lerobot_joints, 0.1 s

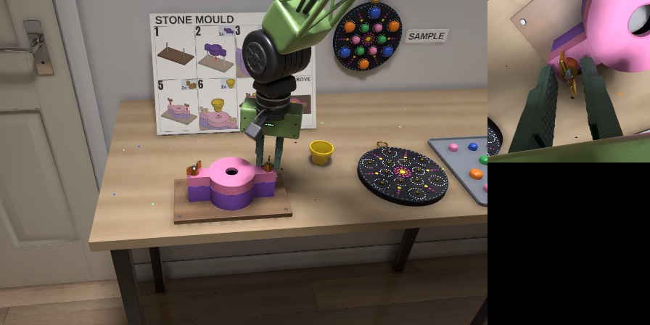R joints -1 28 118 0 34 49, 724 15 86, 0 0 -100, 74 67 -1, 24. Torso joints 569. Base. Camera 216 464 605, 63 -48 -60, -59 -81 3
{"j1.pos": -1.3, "j2.pos": 28.5, "j3.pos": 117.6, "j4.pos": -0.3, "j5.pos": 34.2, "j6.pos": 49.3, "grip.pos": 23, "t1.pos": 568.6, "forward.pos": 0.0, "left.pos": 0.0, "turn_left.pos": 0.0}

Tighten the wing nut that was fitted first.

{"j1.pos": -1.4, "j2.pos": 28.4, "j3.pos": 117.6, "j4.pos": -0.4, "j5.pos": 34.2, "j6.pos": 49.4, "grip.pos": 23, "t1.pos": 568.6, "forward.pos": 0.1, "left.pos": 0.1, "turn_left.pos": 0.0}
